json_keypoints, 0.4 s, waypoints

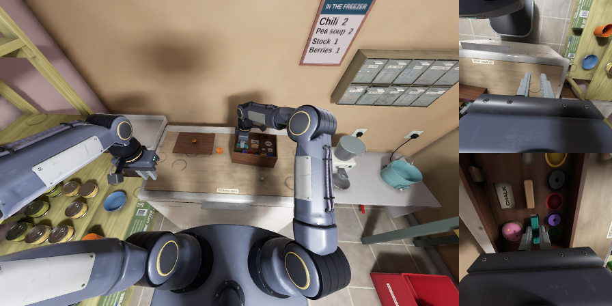R 589 -47 97, 0 2 -100, -99 12 0, 14. L 293 289 262, 0 0 -100, 1 100 0, 20. Base. Head 2 53. Camera 47 4 737, 60 2 -80, 4 -100 0
{"right": {"points": [588.8, -49.9, 217.0, 605.9, -48.9, 97.0, 572.1, -45.0, 97.1]}, "left": {"points": [293.9, 290.0, 382.1, 293.6, 309.5, 262.0, 293.4, 269.4, 262.1]}, "base": [0.0, 0.0, 0.000], "head": [0.036, 0.926]}

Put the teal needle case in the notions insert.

{"right": {"points": [588.7, -49.9, 221.8, 603.9, -48.6, 101.8, 573.8, -45.1, 101.9]}, "left": {"points": [292.9, 289.4, 382.3, 292.7, 309.0, 262.2, 292.5, 268.9, 262.4]}}
